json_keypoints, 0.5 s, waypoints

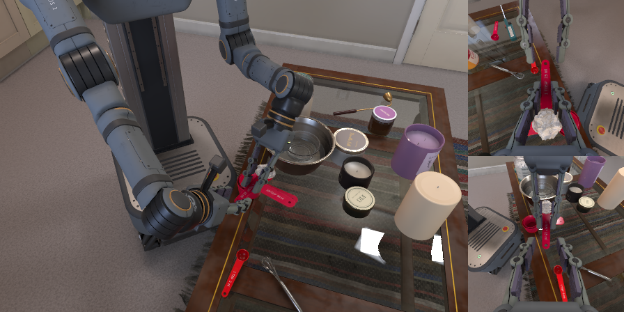R 528 40 626, -38 68 -63, 87 50 0, 42. L 494 101 612, 31 -54 -78, -87 -50 0, 18. Camera 964 -143 1249, -64 27 -72, 39 92 0
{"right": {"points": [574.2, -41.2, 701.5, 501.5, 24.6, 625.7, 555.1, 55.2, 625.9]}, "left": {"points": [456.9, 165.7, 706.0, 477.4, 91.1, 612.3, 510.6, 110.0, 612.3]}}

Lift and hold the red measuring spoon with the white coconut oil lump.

{"right": {"points": [559.7, -38.2, 686.9, 485.2, 27.8, 613.1, 538.7, 58.6, 612.5]}, "left": {"points": [449.2, 151.4, 712.7, 473.5, 78.8, 619.1, 498.9, 93.3, 619.1]}}
